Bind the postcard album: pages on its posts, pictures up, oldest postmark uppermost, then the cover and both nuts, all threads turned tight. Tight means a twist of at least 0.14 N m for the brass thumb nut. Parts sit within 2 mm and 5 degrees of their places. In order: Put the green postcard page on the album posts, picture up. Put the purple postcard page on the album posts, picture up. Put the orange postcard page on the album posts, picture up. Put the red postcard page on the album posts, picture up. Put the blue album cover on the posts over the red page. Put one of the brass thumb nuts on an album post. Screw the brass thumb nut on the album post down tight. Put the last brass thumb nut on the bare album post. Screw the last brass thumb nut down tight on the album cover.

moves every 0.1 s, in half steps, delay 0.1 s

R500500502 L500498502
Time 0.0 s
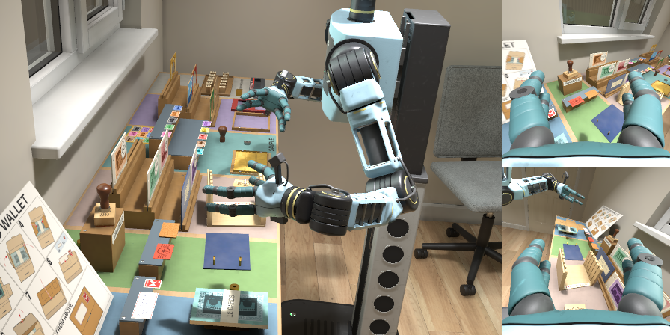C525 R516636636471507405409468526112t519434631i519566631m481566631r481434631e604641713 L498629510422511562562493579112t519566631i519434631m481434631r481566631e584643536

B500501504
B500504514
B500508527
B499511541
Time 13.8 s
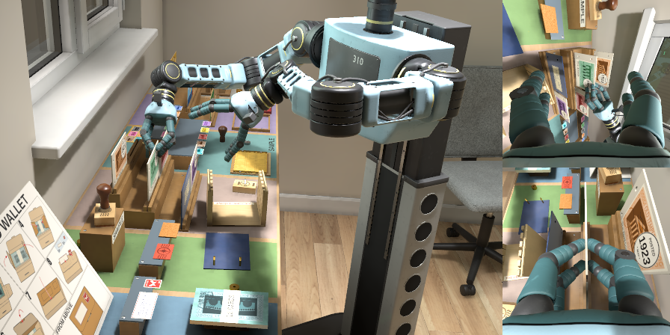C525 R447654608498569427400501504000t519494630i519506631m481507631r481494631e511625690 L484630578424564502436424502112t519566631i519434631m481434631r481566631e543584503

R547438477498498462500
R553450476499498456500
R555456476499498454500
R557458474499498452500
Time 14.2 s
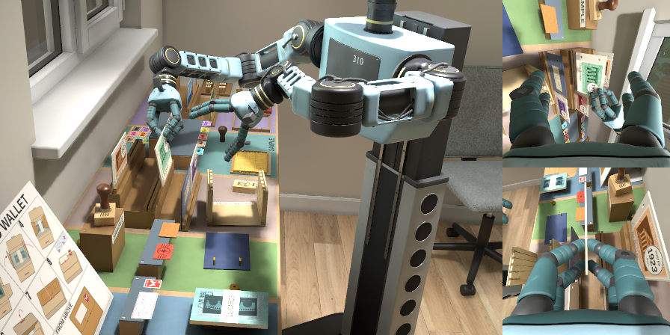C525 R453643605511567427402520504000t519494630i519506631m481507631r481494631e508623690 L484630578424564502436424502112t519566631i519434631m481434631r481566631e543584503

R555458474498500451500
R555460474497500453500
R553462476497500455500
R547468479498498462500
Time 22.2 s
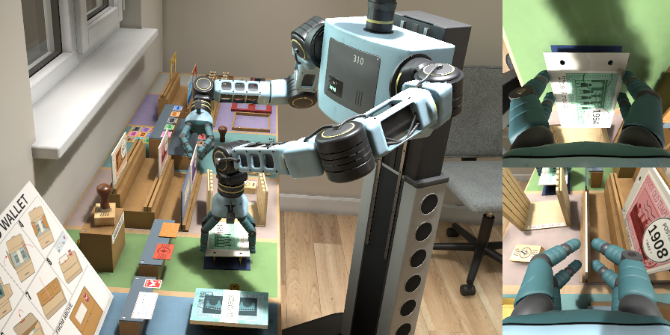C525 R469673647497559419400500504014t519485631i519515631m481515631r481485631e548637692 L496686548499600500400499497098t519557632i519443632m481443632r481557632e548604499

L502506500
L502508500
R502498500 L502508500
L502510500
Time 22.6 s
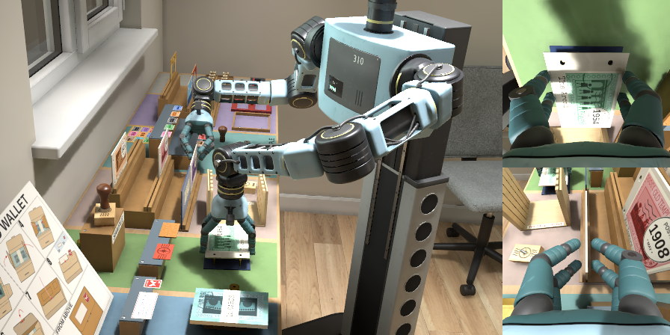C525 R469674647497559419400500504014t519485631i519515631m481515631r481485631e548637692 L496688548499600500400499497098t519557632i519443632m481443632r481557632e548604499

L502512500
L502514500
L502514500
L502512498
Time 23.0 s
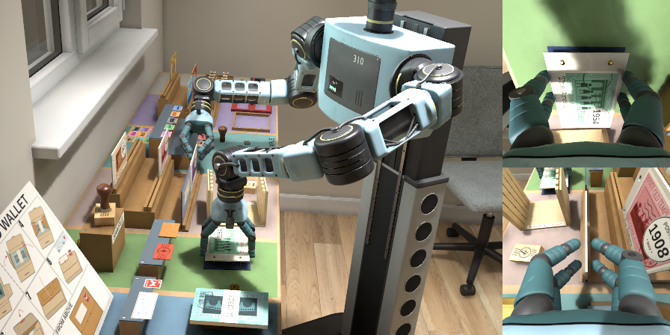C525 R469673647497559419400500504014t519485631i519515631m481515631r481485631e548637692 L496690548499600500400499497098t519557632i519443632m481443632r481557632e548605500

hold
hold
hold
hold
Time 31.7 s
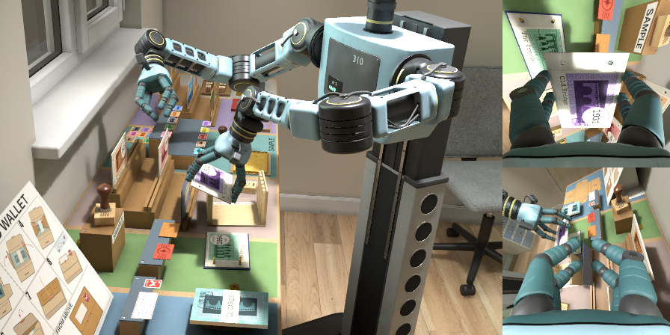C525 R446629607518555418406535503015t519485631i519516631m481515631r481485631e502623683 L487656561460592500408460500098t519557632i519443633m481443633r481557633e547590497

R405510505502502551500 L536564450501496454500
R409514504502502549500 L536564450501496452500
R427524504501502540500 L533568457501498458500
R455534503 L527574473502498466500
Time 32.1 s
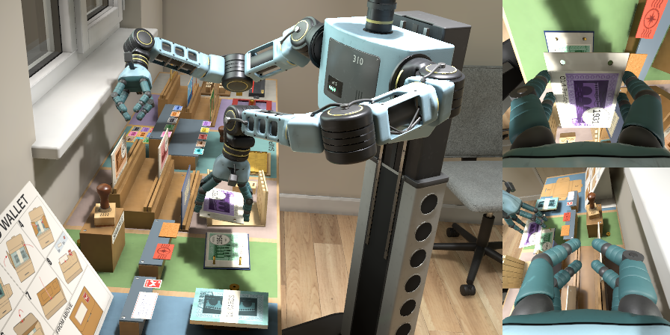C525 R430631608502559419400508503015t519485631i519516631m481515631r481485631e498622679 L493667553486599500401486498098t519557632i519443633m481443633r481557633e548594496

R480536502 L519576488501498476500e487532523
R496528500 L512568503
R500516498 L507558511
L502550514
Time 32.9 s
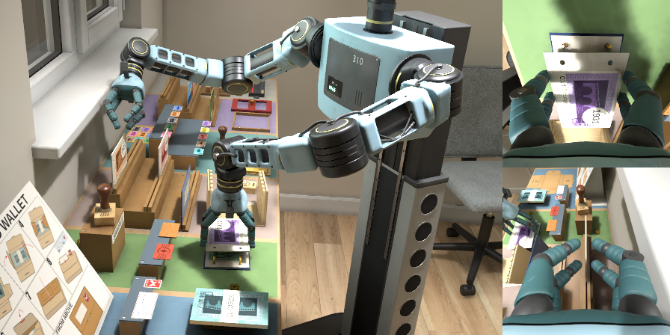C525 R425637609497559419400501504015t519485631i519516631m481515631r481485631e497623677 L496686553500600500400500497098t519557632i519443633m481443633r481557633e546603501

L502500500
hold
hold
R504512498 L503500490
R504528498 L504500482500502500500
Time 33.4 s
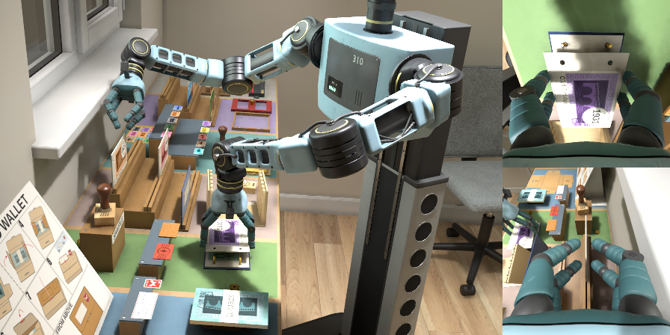C525 R425637609497559419400500504015t519485631i519516631m481515631r481485631e498623677 L496686553500600500400500497098t519557632i519443633m481443633r481557633e546603502

R504540498 L505502476
R504544498 L503502476502502502500
R504546498 L502502480
R504544498502500500500 L503502488
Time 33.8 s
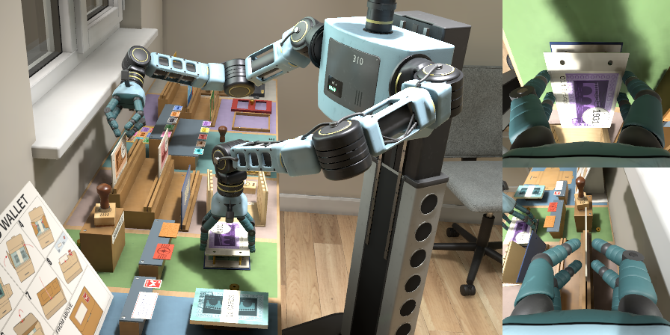C525 R425644609497558419400500504015t519485631i519516631m481515631r481485631e499625677 L496687549500600500400500498098t519557632i519443633m481443633r481557633e547603500

R504544498 L503504494500500500500
R504540500 L502504498
R504528500 L502506500
L502506500
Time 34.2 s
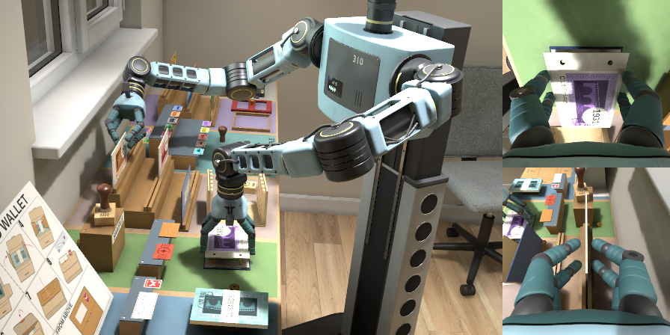C525 R425650609497559419400500504015t519485631i519516631m481515631r481485631e500627676 L496687548499600501400499498098t519557632i519443633m481443633r481557633e548603499

L502506500
L502506498
R502498498 L502508498
L502510498
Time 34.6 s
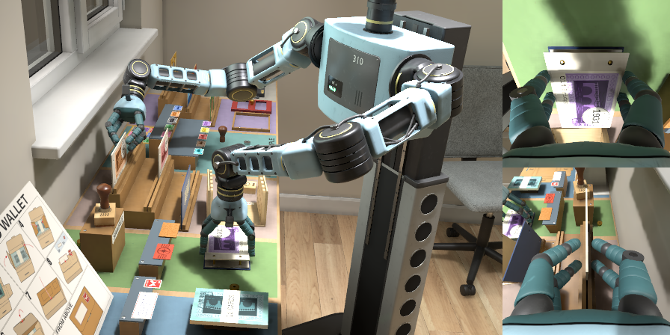C525 R425652609497559419400500504015t519485631i519516631m481515631r481485631e500628676 L496689548500600501400500498098t519557632i519443633m481443633r481557633e548604499

L502512500
L502514500
L504514500
L504512498
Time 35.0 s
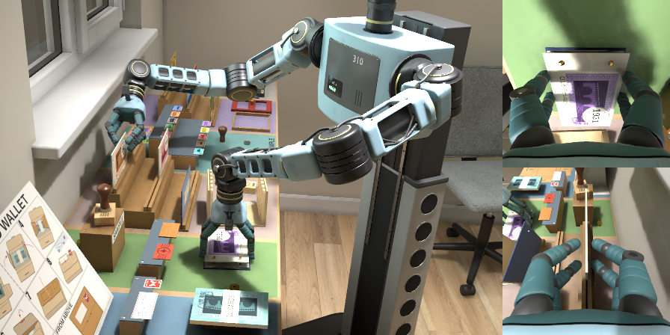C525 R425652609497559419400500504015t519485631i519516631m481515631r481485631e500628675 L496691548500600500400500498098t519557632i519443633m481443633r481557633e548605500

L504510498
hold
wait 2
Rt500506499i500496500m500496500r500504500 Lt500496501i500507501m500507501r500493501
Lt500499500i500499500m500499500r500499500
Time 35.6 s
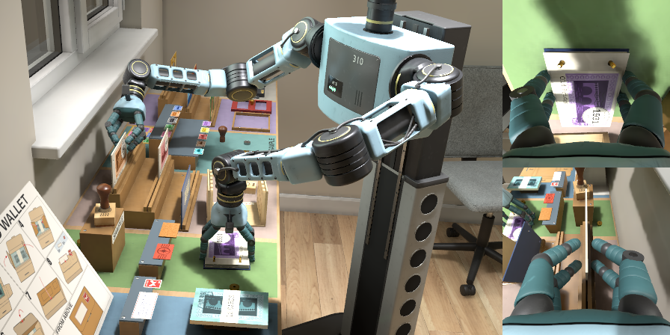C525 R425652609497559419400500504015t519485631i519516631m481515631r481485631e500628675 L496692548500600501400500498098t519557632i519443633m481443633r481557633e548606500

Rt500505500i500496500m500496500r500504500 Lt500502500i500498500m500498500r500502500
Rt500504500i500496500m500496500r500504500 Lt500504501i500496501m500496501r500504501
Rt500504500i500496500m500496500r500504500 Lt500504501
Rt500505500i500496500m500496500r500504500 Lt500504500i500498500m500498500r500503500
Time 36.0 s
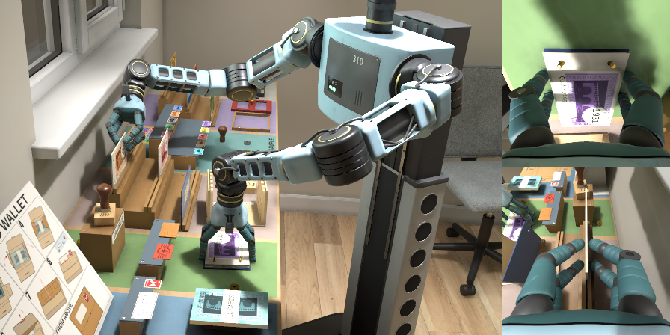C525 R425652609497559419400500504005t519491631i519512631m481512631r481489631e500628675 L496692548500600501400500498102t519558632i519441632m481441632r481559632e548606500

Rt500499500i500495500m500496500r500504500 Lt500503499i500497499m500497499r500503499
Rt500499500i500501500m500501500r500504500 Lt500503499
Rt500509496i500487494m500488494r500511495 Li500497499m500497499r500503499
Rt500518490i500476486m500476486r500523486 Lt500502499
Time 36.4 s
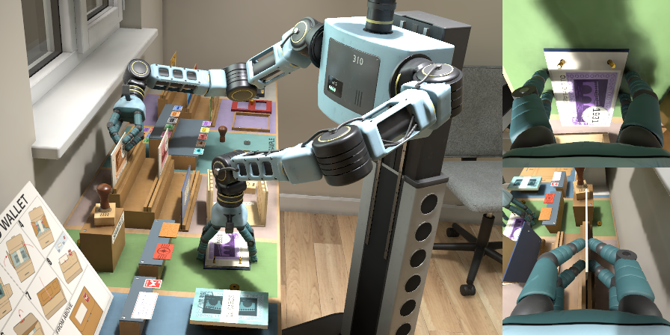C525 R425652609497559419400500504001t519492631i519509632m481509631r481492631e500628675 L496692548500600501400500498111t519564632i519437632m481437632r481563632e548606500

Rt500523487i500467478m500467478r500531478 Li500498499m500498499r500502499
Rt500521487i500468478
R504490500t500520488m500469479 L502488500
R504478500 L502468500
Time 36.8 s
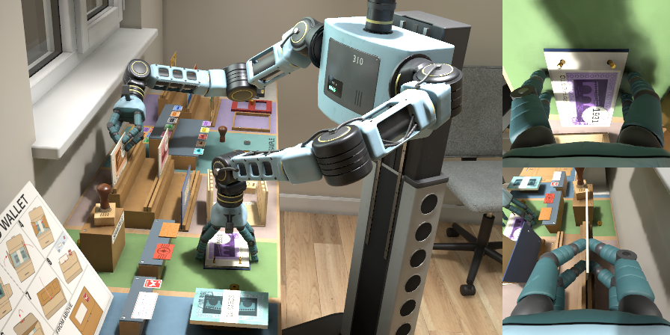C525 R425652609497559419400500504000t519495630i519508631m481507630r481494630e500628675 L496692548500600501400500498112t519566631i519435631m481435632r481565632e548606500

R504460500 L502444504500500504500
R504442498 L499424510501500510500r500501500
R517432494499500494500 L496412522500502518500e502454482
R542432489498500482500 L490406535501502530500e500450486
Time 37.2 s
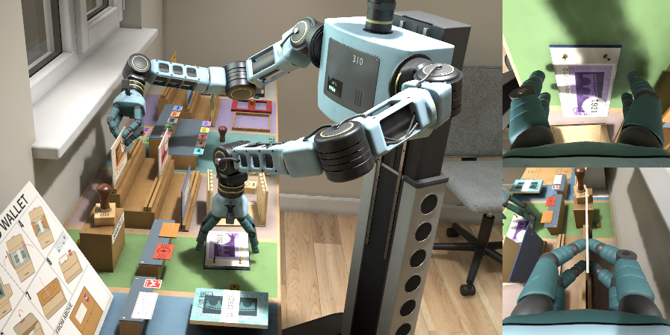C525 R425647609497559420400500504000t519495630i519508631m481507630r481494630e500626676 L496685549497600501400497498112t519566631i519434631m481434631r481566631e548602498

R568442484499500470500 L487404545500502538500
R589460478498498462500e511496523 L484404551499502542500
R601472475499498456500e517502524 L484404551501502544500
R608480472498498451500 L484406553501502544500
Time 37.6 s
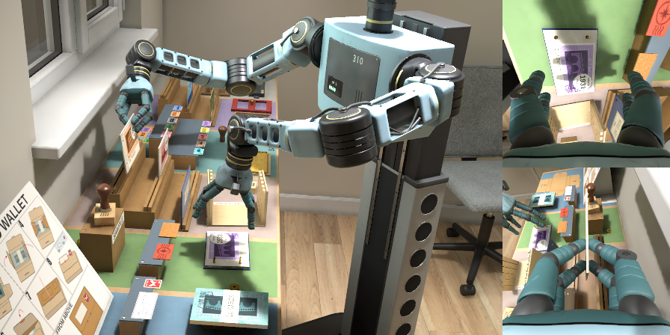C525 R434637606505559419401513504000t519495630i519508631m481507630r481494630e500625679 L493669556478598500402478499112t519566631i519434631m481434631r481566631e549594496

R610482472498498451500 L484406553501502544500
R610482472498498451500 L484408553499504544500
R608484474498498451500 L484406551499504546500
R601484475499498454500 L484408551499502546500
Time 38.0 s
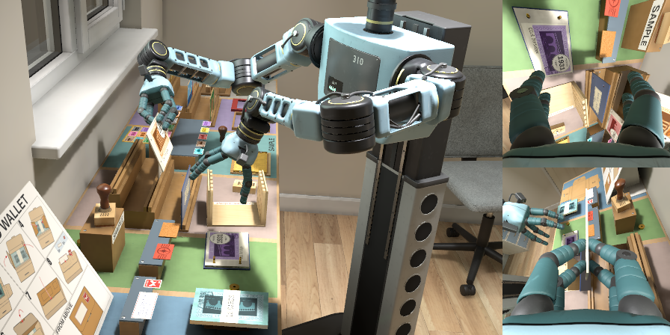C525 R452634602520554419408539504000t519495630i519508631m481507630r481494630e504626683 L489653564454589501411454500112t519566631i519434631m481434631r481566631e547589497

R589488478499498460500 L484410551501502544500
R572490482498498468500 L484414549501502540500
R550492488499498478500 L487426541500502536500
R531494491500500486500 L490442531501502528500
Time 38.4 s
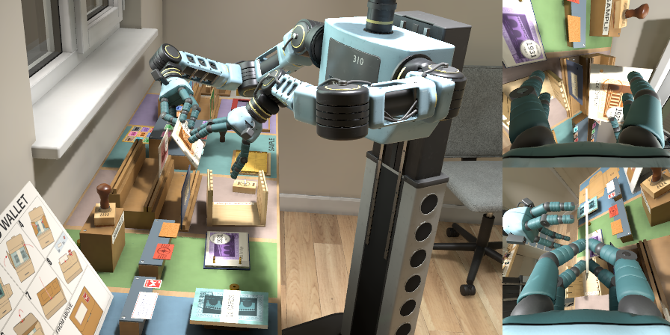C525 R465632598531549418418558503000t519495630i519508631m481507630r481494630e509628685 L486640572435576501424435501112t519566631i519434631m481434631r481566631e545584500

L494460521500502520500
L499478512
L501488506499500506500
hold
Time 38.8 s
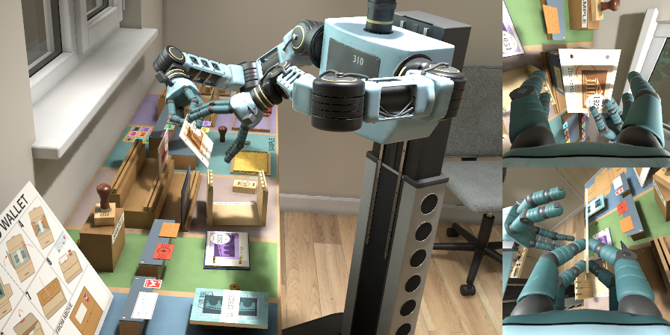C525 R470631597535545418423564503000t519495630i519508631m481507630r481494630e510629686 L484630577424565502435424502112t519566631i519434631m481434631r481566631e543582503

hold
hold
L494506497
L484512498
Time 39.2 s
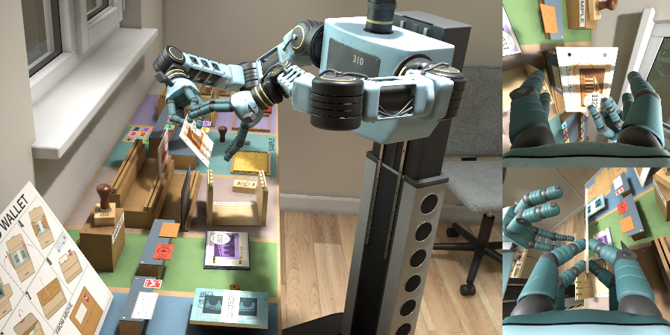C525 R470631597535545418424564503000t519495630i519508631m481507630r481494630e510629686 L484630578423564502436423502112t519566631i519434631m481434631r481566631e543582503

L474518499502502500500
L468522500
L470522501
L474520499500500500500
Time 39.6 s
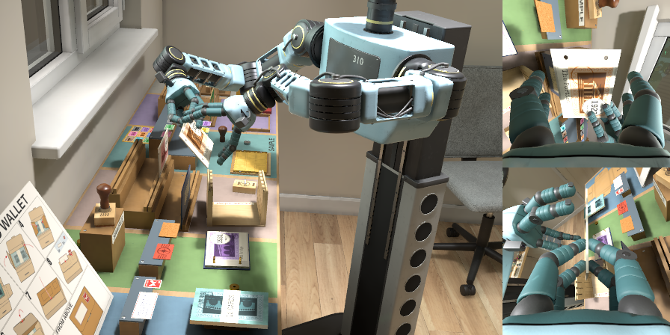C525 R470631597535545418424564503000t519495630i519508631m481507630r481494630e510629686 L480632578424564503436423502112t519566631i519434631m481434631r481566631e542583504

L482516500
L488512499
hold
hold
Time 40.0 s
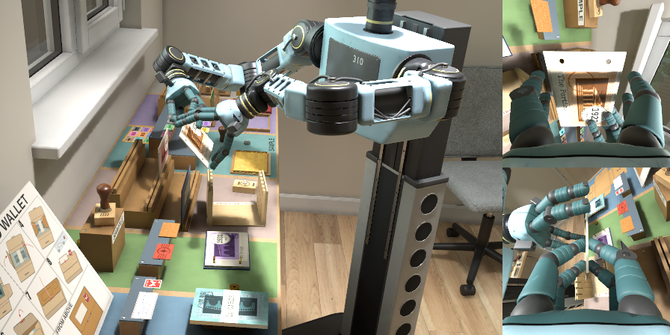C525 R470631597535545418424564503000t519495630i519508631m481507630r481494630e510629686 L476636578424565503436424502112t519566631i519434631m481434631r481566631e541585505

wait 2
Lt500488500i500512500m500511500r500488500
hold
Lm500511499
Lt500502501i500501501m500501501r500501501
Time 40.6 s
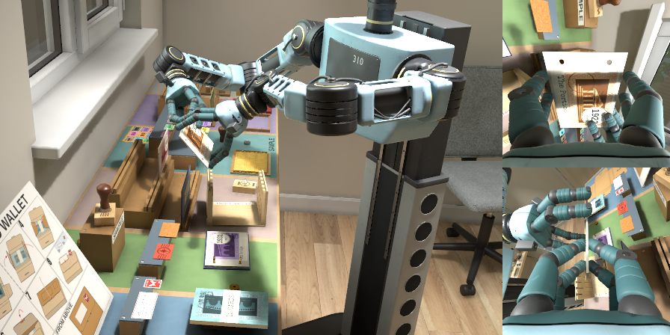C525 R470631597535545418424564503000t519495630i519508631m481507630r481494630e510629686 L475636578424565503436424502099t519557632i519441631m481441632r481558632e541585505

Lt500497502i500508503m500507503r500495503
Lt500491503i500515504m500515505r500487504
Li500516504m500516504r500485503
Li500515503m500515503
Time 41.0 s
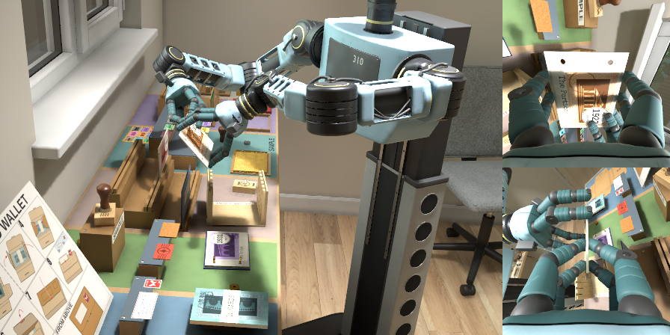C525 R470631597535545418424564503000t519495630i519508631m481507630r481494630e510629686 L475636578424565503436424502098t519557632i519443632m481442632r481557633e541585505

Lr500487502
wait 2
Rt500510495i500483491m500483491r500516491
Rt500499500i500499500m500501500r500501500
Rt500498500i500502500m500502500r500498500
Rt500496500i500504500m500504500r500496500
Rt500493500i500506500m500506500r500493500 L502498500
Rt500492501i500507500m500507500r500492500
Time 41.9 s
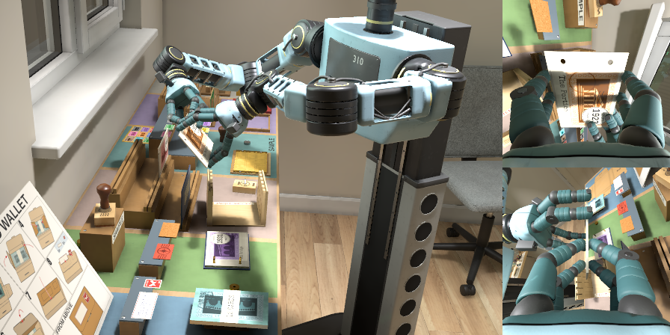C525 R470631597535545418424564503002t519492630i519510631m481510631r481492631e510629686 L475636578424564503436424502097t519557632i519443633m481443633r481556633e541585505

Rt500495501i500503500m500504500r500495500
Rm500501500
R499494508 L505502493500500498500
R494488521 L506506481500500496500
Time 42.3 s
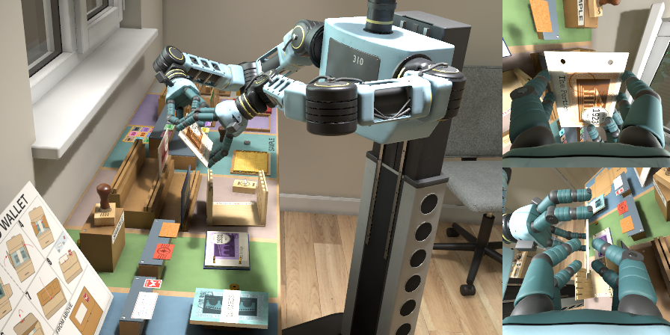C525 R470631597535545418424564503014t519485631i519515631m481515631r481485631e510629686 L475636578424565503436424502097t519557632i519443633m481443633r481556633e541585505

R488480535 L512516469501500488500
R483476542 L518528462501498478500
R480480550499500506500 L527542459500498468500
R477492560500500516500 L533554455500498462500
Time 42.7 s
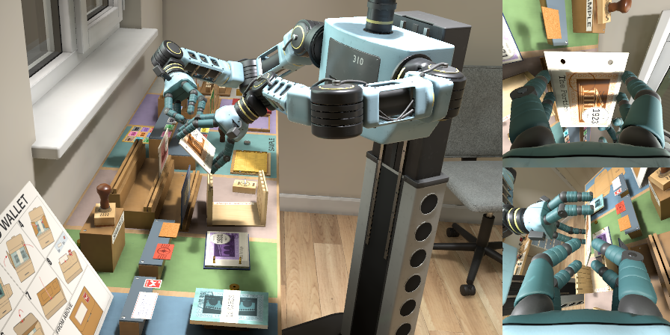C525 R468629602535545418424564503014t519485631i519515631m481515631r481485631e510627687 L477638574428569503431428502097t519557632i519443633m481443633r481556633e543586502

R472508571501500526500 L537562454501498458500
R469520581502500534500 L538564452501498454500
R466526587501500540500 L538564450499496454500
R463530590501498542500 L538566450499496452500
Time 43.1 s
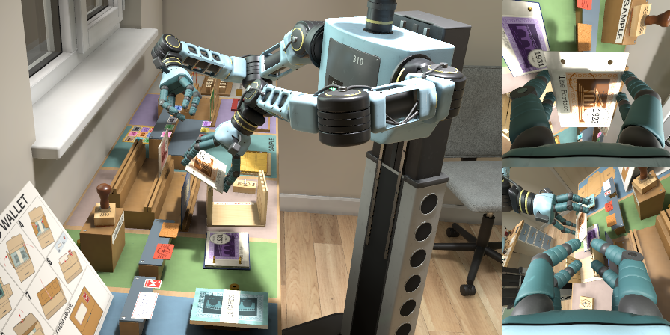C525 R463630615528550418415552503014t519485631i519515631m481515631r481485631e512625692 L483650565448586502414448501097t519557632i519443633m481443633r481556633e546587498

R461532592503500545500 L540566450499496452500
R461534592503500547500 L540568450501498452500
R463534592503500547500 L538568450501498454500
R463534594503500547500 L538568450499498454500
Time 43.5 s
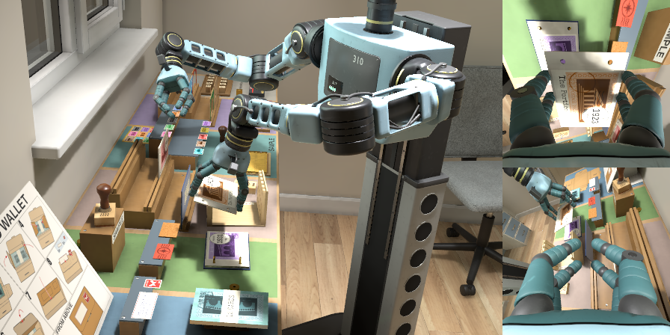C525 R456635628516555418405532503014t519485631i519515631m481515631r481485631e518625695 L489660558470596501404470499097t519557632i519443633m481443633r481556633e548590496

R464536588503500543500 L535570458499498460500
R469540581504500539500 L527576473500498468500
R475544562503500530500 L519576490501498478500
R488544537 L512568503499498488500e487530525
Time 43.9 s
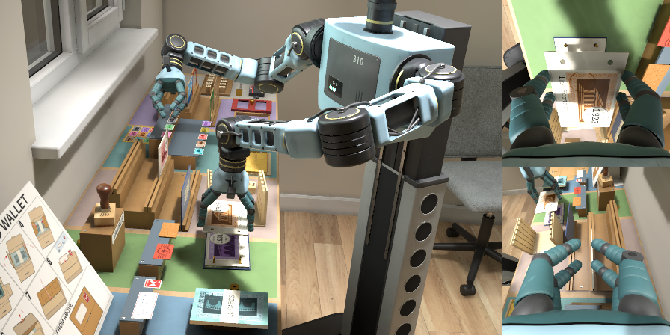C525 R449642645500558419400506503014t519485631i519515631m481515631r481485631e523627696 L495674551496600500400496498097t519557632i519443633m481443633r481556633e548596497

R496538516 L507558511
R500526504 L505550513t500491501i500514502m500513502
R502514500 L503538510500500500500
R502506498 L501522508
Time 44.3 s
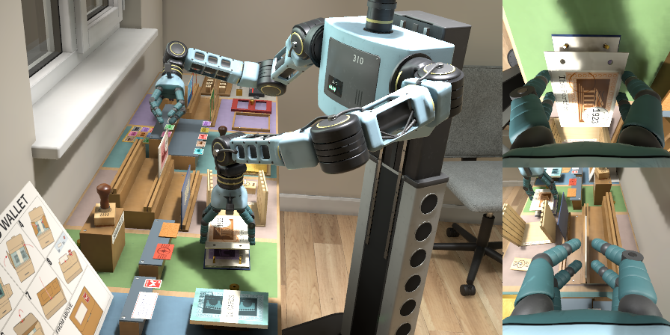C525 R448647648497559419400500503014t519485631i519515631m481515631r481485631e525629695 L496683552500600500400500497097t519557632i519443633m481443633r481556633e546601501

hold
L502502500
hold
hold
R504512498 L503500490
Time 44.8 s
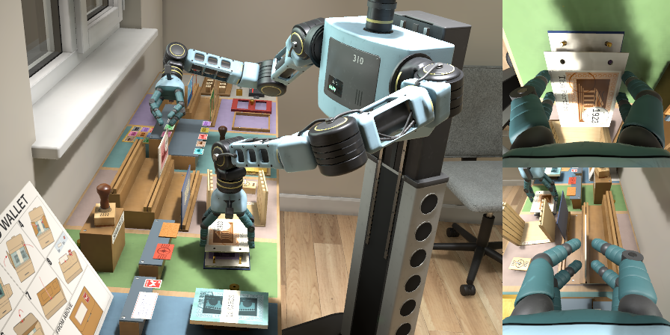C525 R448648648497559419400500504014t519485631i519515631m481515631r481485631e525629695 L496686553500600500400500497097t519556632i519443633m481443633r481556633e545602502

R506526499 L504500482502500502500
R506538499 L505500476
R506542499 L505500474
R504544498 L502502480
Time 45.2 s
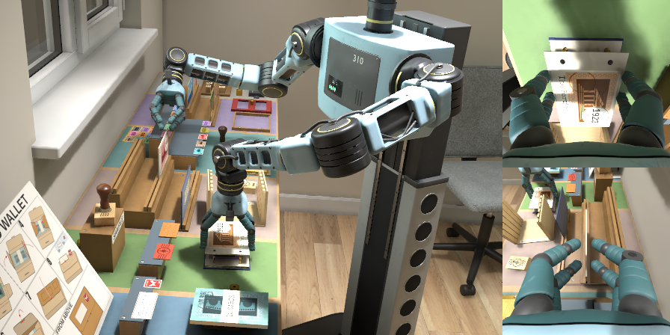C525 R448653648497559419400500504014t519485631i519515631m481515631r481485631e526630694 L496686551499600501400499498097t519556632i519443633m481443633r481556633e547602500

R504544500
R502544500 L502504496
R502540500 L502504498
R502528498 L504506498
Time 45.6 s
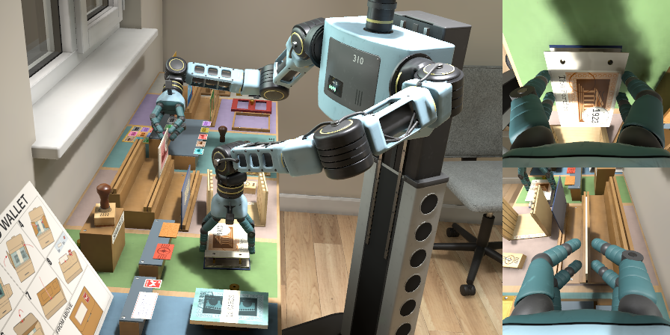C525 R448661648497559419400500504014t519485631i519515631m481515631r481485631e526632693 L496687549499600501400499497097t519556632i519443633m481443633r481556633e548602499

L502506498
L502506500
L502506500
L502508500
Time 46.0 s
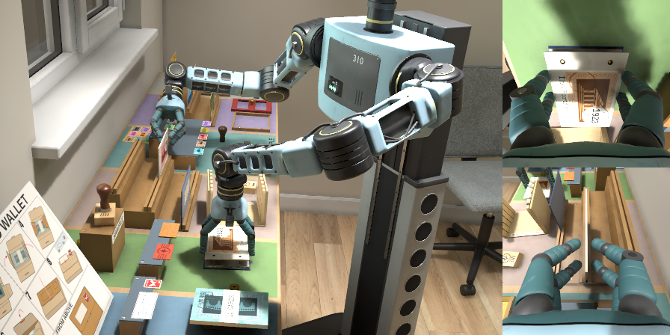C525 R448663648497559419400500504014t519485631i519515631m481515631r481485631e526633692 L496688549499600501400499497097t519556632i519443633m481443633r481556633e548603499

L502510500
L502512498500498502500
L502512498t500490502
L502514498
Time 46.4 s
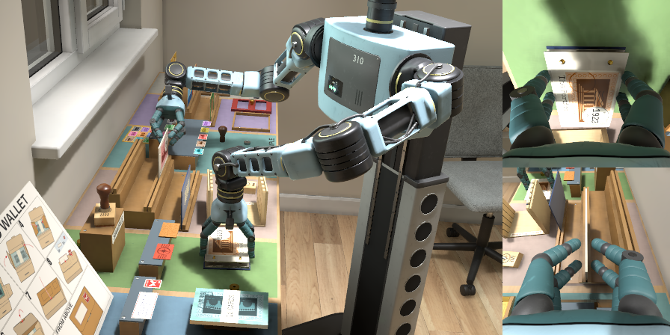C525 R448663648497559419400500504014t519485631i519515631m481515631r481485631e526633692 L496690549499600501400499497097t519556632i519443633m481443633r481556633e548604500

L502512500
hold
L502504500
hold
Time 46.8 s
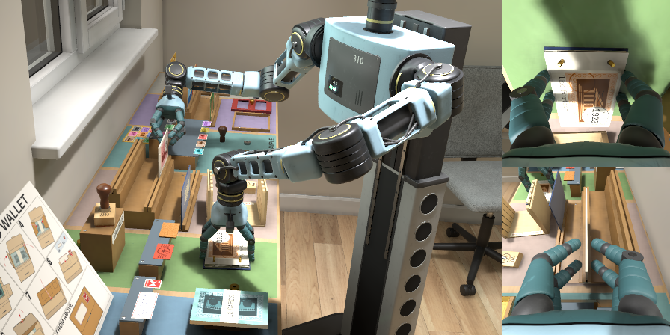C525 R448663648497559419400500504014t519485631i519515631m481515631r481485631e526633692 L496692549499600501400499497097t519556632i519443633m481443633r481556633e548605500

hold
Rt500505500i500495500m500496500r500504500 Lt500493502i500511502m500510502r500490502
Lt500498501i500504501m500503501r500497501
Rt500505500i500495500m500496500r500504500 Lt500501500i500499500m500499500r500501500
Rt500505500i500495500m500496500r500504500 Lt500503500i500497500m500497500r500503500
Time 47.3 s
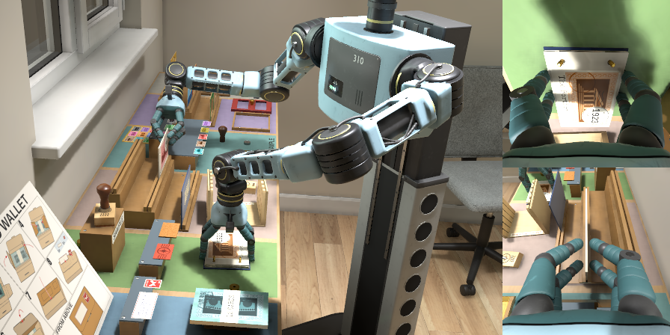C525 R448663648497559419400500504006t519489631i519511631m481512631r481488631e526633692 L496692549499600501400499497099t519557632i519442632m481442633r481557633e548605501

Rt500505500i500495500m500496500r500504500 Lt500504500i500496500
Rt500505500i500495500m500496500r500504500
Rt500500499i500500499m500496500r500504500 Lt500504500i500498500m500498500r500502500
R504498500t500502499i500498499m500499500r500501500 Lt500504499i500497499m500497499r500504499
Rt500511495i500485493m500487494r500512494 Li500497499m500496499r500505499
